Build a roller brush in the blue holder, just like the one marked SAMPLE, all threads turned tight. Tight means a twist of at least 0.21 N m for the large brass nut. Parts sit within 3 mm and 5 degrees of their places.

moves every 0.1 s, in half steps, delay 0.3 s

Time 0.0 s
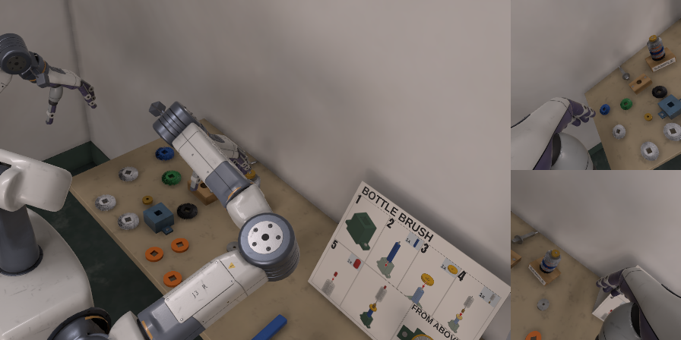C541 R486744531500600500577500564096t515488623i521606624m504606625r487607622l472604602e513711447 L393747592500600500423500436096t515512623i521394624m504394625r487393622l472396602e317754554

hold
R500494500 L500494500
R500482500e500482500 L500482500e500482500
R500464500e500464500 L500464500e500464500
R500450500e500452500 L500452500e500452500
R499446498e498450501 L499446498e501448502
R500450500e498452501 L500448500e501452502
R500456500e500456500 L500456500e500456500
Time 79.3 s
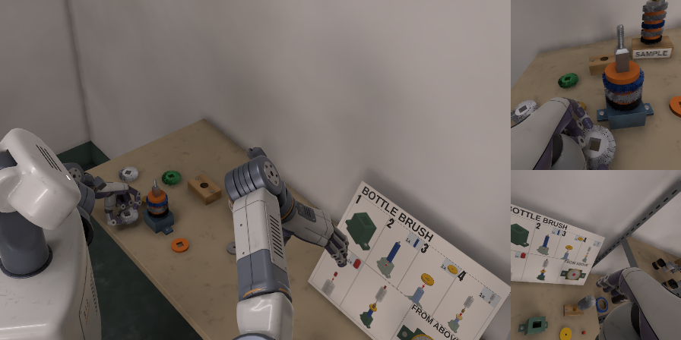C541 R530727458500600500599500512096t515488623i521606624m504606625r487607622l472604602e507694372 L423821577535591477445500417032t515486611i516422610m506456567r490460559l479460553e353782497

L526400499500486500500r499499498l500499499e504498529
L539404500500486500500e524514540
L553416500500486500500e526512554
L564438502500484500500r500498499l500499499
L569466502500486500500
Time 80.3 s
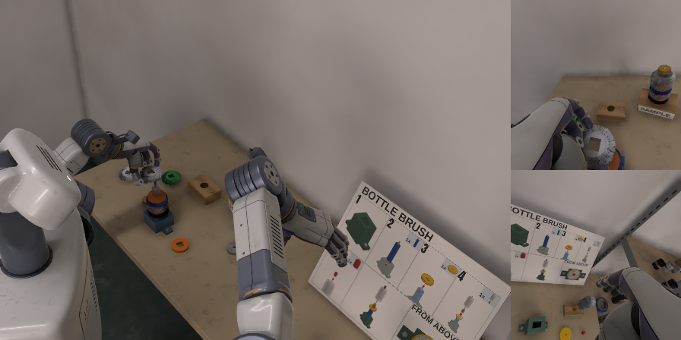C541 R530727458500600500599500512096t515488623i521606624m504606625r487607622l472604602e507694372 L444787578540591486466500406033t515486611i516422610m506455563r490457556l478458551e359782515

hold
L498512501500498500500
L498526501500496500500
L498532501
L500534500
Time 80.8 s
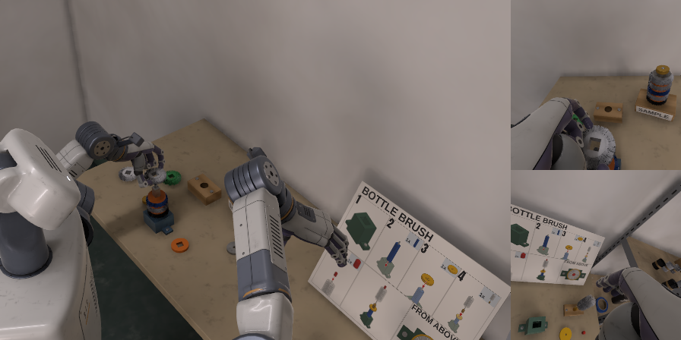C541 R530727458500600500599500512096t515488623i521606624m504606625r487607622l472604602e507694372 L445789578540591486466500406033t515486611i516422610m506455563r490457556l478458551e359782514

L500530500
L500528500
L500534500
L499540498
L500530500
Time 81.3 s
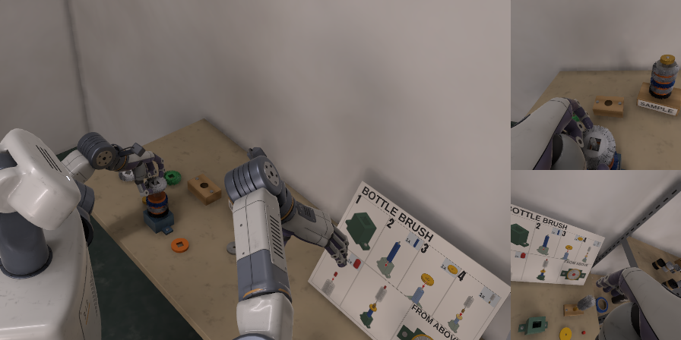C541 R530727458500600500599500512096t515488623i521606624m504606625r487607622l472604602e507694372 L445797578540591486467500406033t515486611i516422610m506455563r490457556l478458551e360785510

L500516500t501495499i500504499
Lt500498500i500501500
Lt500501502i500499502
Lt499503505i500498505
Lt499503505i500498505
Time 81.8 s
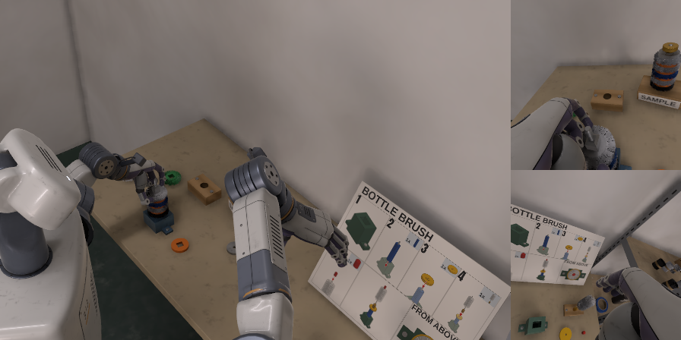C541 R530727458500600500599500512096t515488623i521606624m504606625r487607622l472604602e507694372 L445803578540591486467500405033t515486611i515421610m506455563r490457556l478458551e360787506

hold
Lt501501501i500498502m500501504r500501502l500501501
L498496501m500502507r500502506l501502505
L496484502t501501499m500502508r500501504l500502504
L494470501t500498495i500504492m500500508r500502508l501502508
L497450497t500497498i500501500l500501505
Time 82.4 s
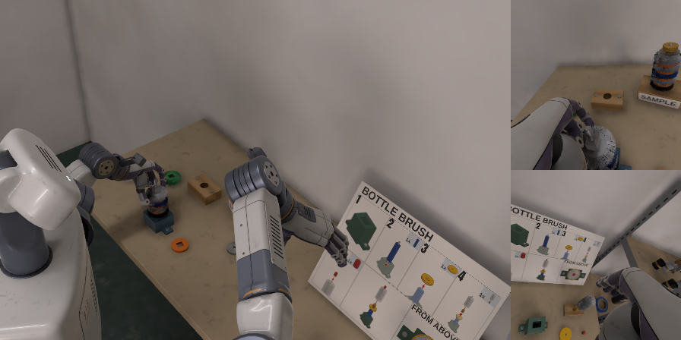C541 R530727458500600500599500512096t515488623i521606624m504606625r487607622l472604602e507694372 L445803578540591486467500405038t515490616i515417616m506456565r490458557l478459551e360787506

L504440489500498500500t500495499i500504500m500499501r500501503l501500502
L518462468500496500500t500498497i500499500m500500501r500500502l500500501
L530498445498494501500t500498499i501504496m500500499r500499500
L536538438498494501500t500496499i501505496m500500497r500499498l500499498
L532568444500494500500t500501498i500500497m500500501r500500501l500500501e511526442
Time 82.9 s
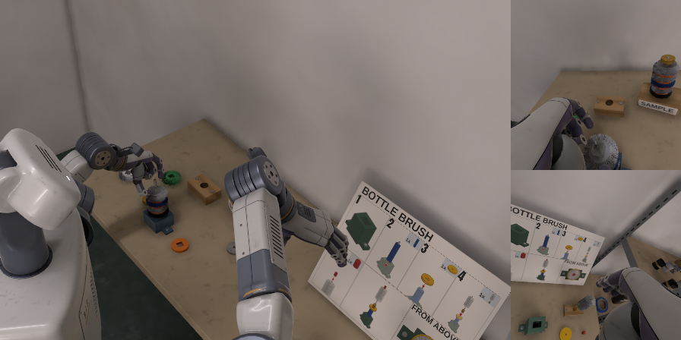C541 R530727458500600500599500512096t515488623i521606624m504606625r487607622l472604602e507694372 L444794577540591487468501405034t516487614i515419615m506456574r490460565l479461559e359784510

L529600448496494502500t500501499i500499500m500500502r500501501l500500501e493508444
L529592461500492500500t500499499i500501500m500500501r500500499l501500500e480488470
L523588468498492501500t500494499i500505499m500500497r500500497l501500497e477482488
L523614468489494500500l501499497e485494487
L525590487m500500497r500500497l501500497e493498494
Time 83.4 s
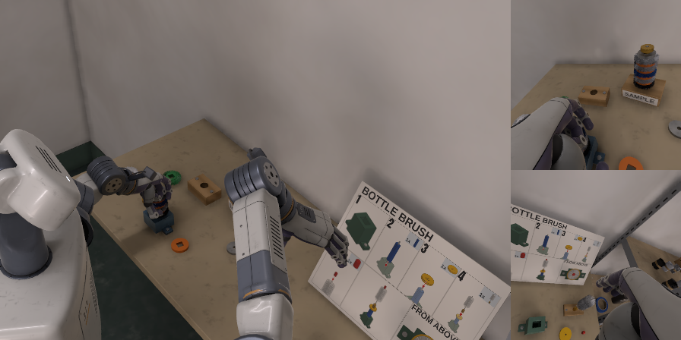C541 R530727458500600500599500512096t515488623i521606624m504606625r487607622l472604602e507694373 L453804563541591492474503403031t515485611i516422610m506456574r490461565l478461560e359787500

L512552492497498497500t500505499i499494500m500500503r500500502l500500502e497498499
L501522493t500506499r500500502l500500502
Ll500500502
Lr500500502l500500502
hold
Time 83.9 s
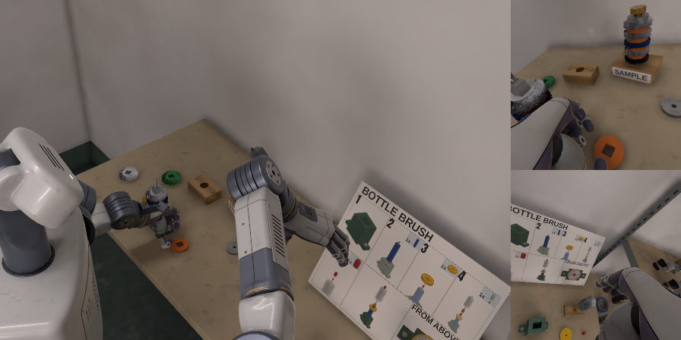C541 R531727459500600500599500512096t515488623i521606624m504606625r487607622l472604602e507694372 L457823557540591491478500402024t515480609i516426609m506456571r490460562l479461556e358787499

hold
hold
hold
L498498501
hold
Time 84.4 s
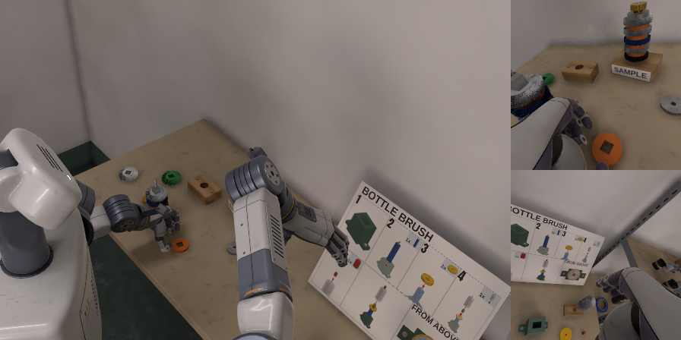C541 R530727458500600500599500512096t515488623i521606624m504606625r487607622l472604602e507694372 L457824557541591491478500402032t516485609i515420609m506456574r490460566l479461560e358787498

L501500502
hold
hold
L510510498e500498511
L518522496e503496521
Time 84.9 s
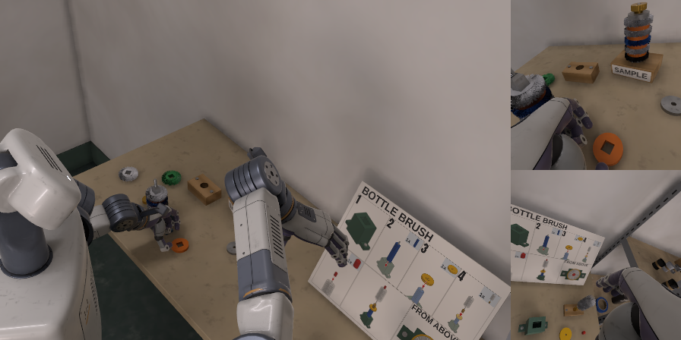C541 R530727458500600500599500512096t515488623i521606624m504606625r487607622l472604602e507694372 L457824557541591491478500402032t516485609i515420609m506456574r490460566l479461560e357786499

L520530495e507502515
L514530496
L507522497
L502516499t501496498i501506498
L500508500t502489498i502512498
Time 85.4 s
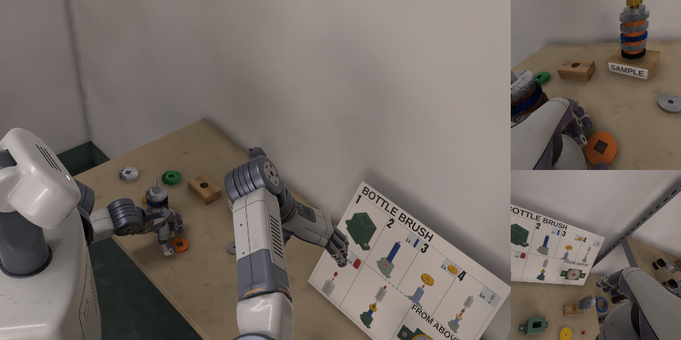C541 R530727458500600500599500512096t515488623i521606624m504606625r487607622l472604602e507694372 L460828556541591491478500402032t516485609i515420609m506456574r490460566l479461560e359787501

L500506500
Lt499498499i500502499
Lt499498499i500504498m500500499r500499499l500500499
Lt500495499i501506498m500500497r500500497l500500497
Lt500494499i501507498l501500497
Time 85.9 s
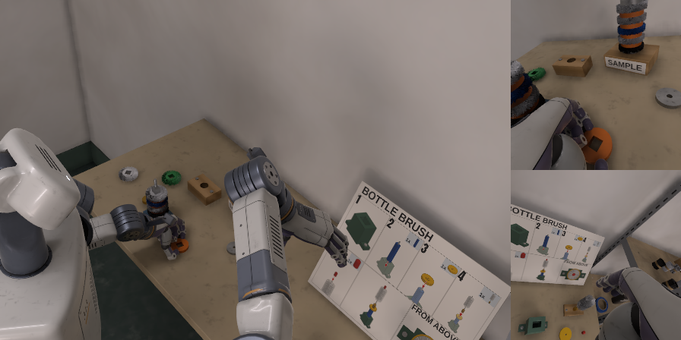C541 R530727458500600500599500512096t515488623i521606624m504606625r487607622l472604602e507694372 L461831556541591491478500402027t517482607i516425608m506456574r490460566l479461560e360788500

L500500500t500494499i501508498m500500497r500500497
L500490500m500500497r500500497l501499498
L501474502500502500500m500500497r500500497l501500498
L501454502502512499500
L500438500500522500500m500500497r500500497l500500498
L498426501500530500500
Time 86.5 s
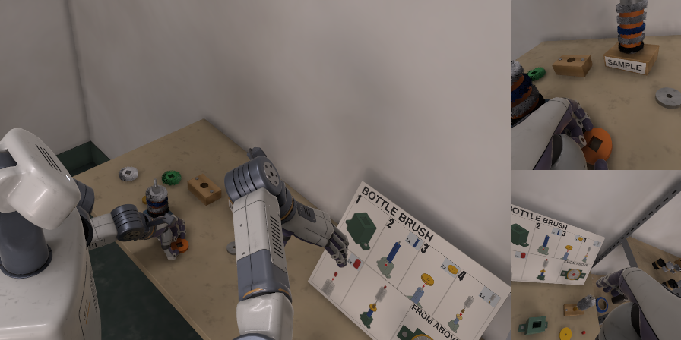C541 R530727458500600500599500512096t515488623i521606624m504606625r487607622l472604602e507694372 L461830556541591491478500402026t517482607i516426608m506456570r490460562l479460556e359787501

L501418502500536500500e467432574
L501416502500538500500t500493498m500500497r499499498l500499498e480446557
L501412502498538501500e492464541
L501412502498536501500e499478533
L501414502499536498500m500499498r500499499l500499499e509488531
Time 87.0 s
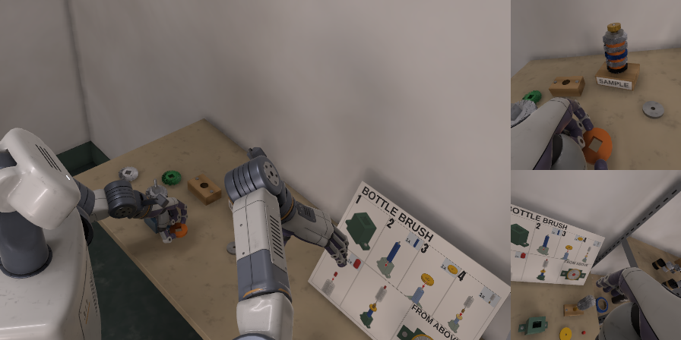C541 R530727458500600500599500512096t515488623i521606624m504606625r487607622l472604602e507694372 L461812556538591482455500410026t516482607i516426608m506456566r491460559l479460553e352773517

L500414504499538498500e519502533
L497412508500538500500e531508539
L493414510498538501500r500498499e534502546
L489416516498538501500e540500550
L480426529498538501500e535492550
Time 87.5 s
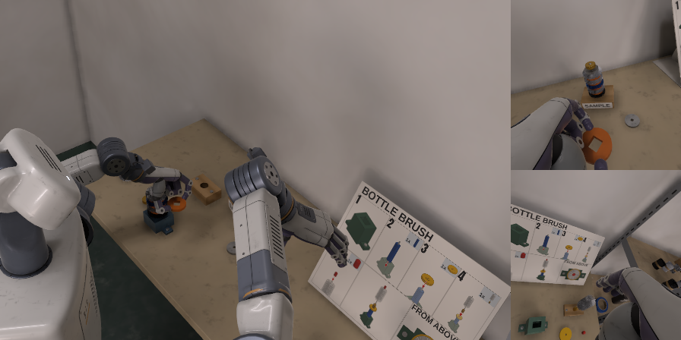C541 R530727458500600500599500512096t515488623i521606624m504606625r487607622l472604602e507694372 L460789556529591470428500430026t516482607i516426608m506455562r490459557l478458551e356771526

L471442544498538501500
L461478555499538498500
L455510562499538498500
L456540559500536500500
L464554551501538502500
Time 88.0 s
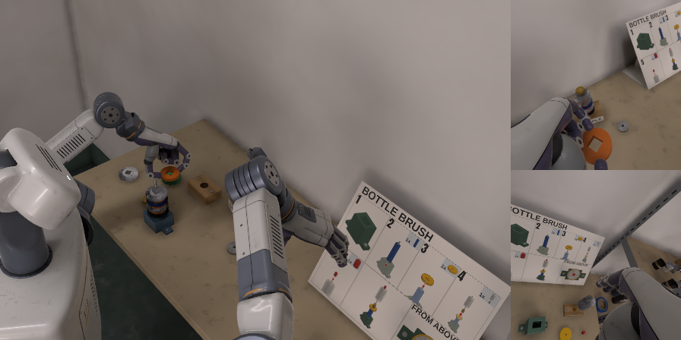C541 R530727458500600500599500512096t515488623i521606624m504606625r487607622l472604602e507694372 L454770563517591462409500459026t516482607i516426608m506455562r490457556l478458551e363768538

L474560536501538502500
L484560523500536500500
L494554511500524500500
L497544503501514502500
L500526500
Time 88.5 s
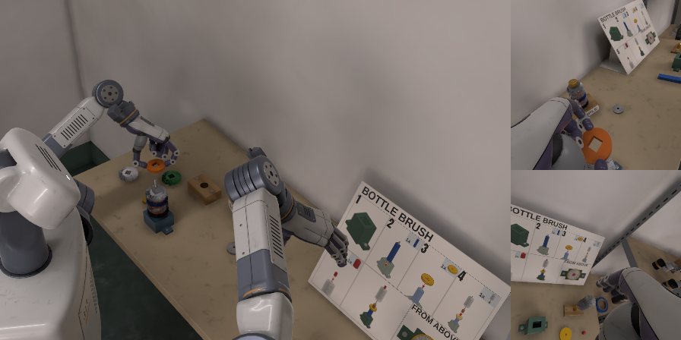C541 R530727458500600500599500512096t515488623i521606624m504606625r487607622l472604602e507694372 L445782576504591458400500492026t516482607i516426608m506455562r490457556l478458551e367767542

hold
hold
hold
hold
hold
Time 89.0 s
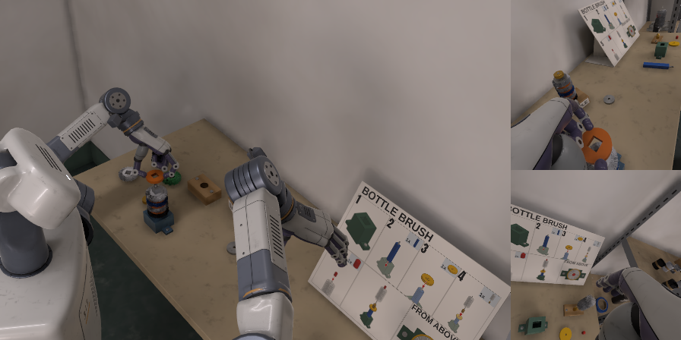C541 R530727458500600500599500512096t515488623i521606624m504606625r487607622l472604602e507694372 L444789577499591458400499501026t516482607i516426608m506455562r490457556l478458551e368768542

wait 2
L500514500
L500526500500498500500
L500534500
L500534500
L500530500
L500526500
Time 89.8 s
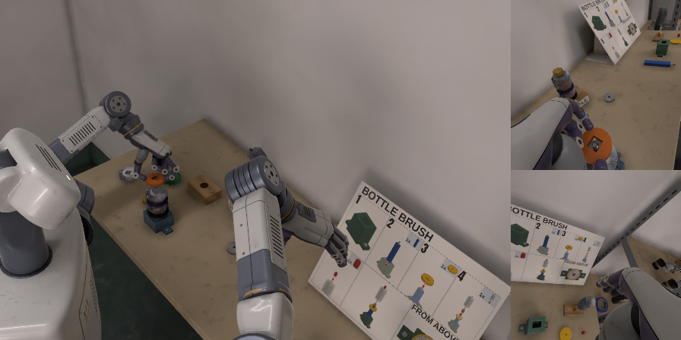C541 R530727458500600500599500512096t515488623i521606624m504606625r487607622l472604602e507694372 L444794577499591458400499500026t516482607i516426608m506455562r490457556l478458551e368769541

L500522500
L500520500
L500514500
L500510500t500495499i500506499
Lt500498500i500502500
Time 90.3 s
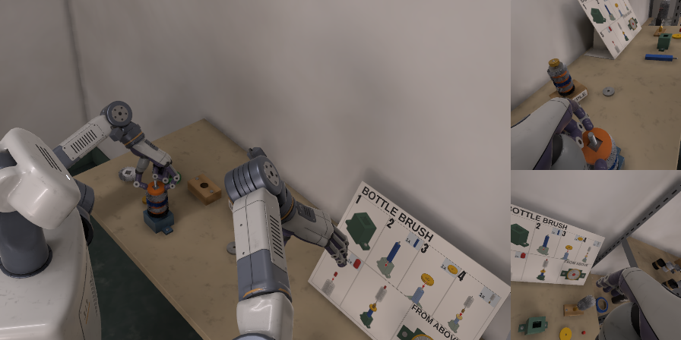C541 R530727458500600500599500512096t515488623i521606624m504606625r487607622l472604602e507694372 L444800577499591458400499500026t516482607i516426608m506455562r490457556l478458551e368771540

L500500500t499501500i500499500
Lt499503501i500497499
L502498499t499504502i499496500
Li500497500
Lt500502502
